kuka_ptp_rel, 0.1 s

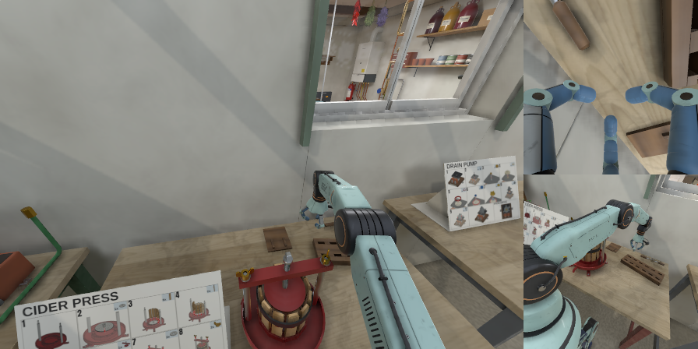R joints 14 57 41 3 68 -136, 659 -172 52, 7 -1 -100, -51 86 -5, 41, tips 0 -29 133, 24 14 132, -25 14 133. Torso joints 199. Base. Camera 65 195 692, 85 -16 -50, -18 -98 0

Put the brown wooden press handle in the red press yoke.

PTP_REL {A1 -0.03, A2 -0.03, A3 0.05, A4 -0.03, A5 -0.02, A6 0.04}
GRIP(41.3)
SET_base({forward 0.0, left -13.0, turn_left 0.00})
